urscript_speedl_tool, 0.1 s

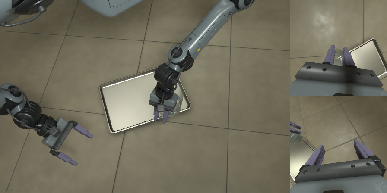R -303 879 277, 63 71 -32, -41 -5 -91, 94. L -31 994 430, -15 92 -37, -93 0 37, 26. Base. Camera 1139, -8 88 47, 100 9 0

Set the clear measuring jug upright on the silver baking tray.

speedl(in_tool([0.000, 0.000, 0.000, 0.00, 0.00, 0.00]), a=5) # right
rq_move(0) # right
speedl(in_tool([-0.060, 0.231, -0.028, 0.00, 0.00, 0.00]), a=5) # left
rq_move(255) # left
set_base([0.000, 0.000, 0.00])
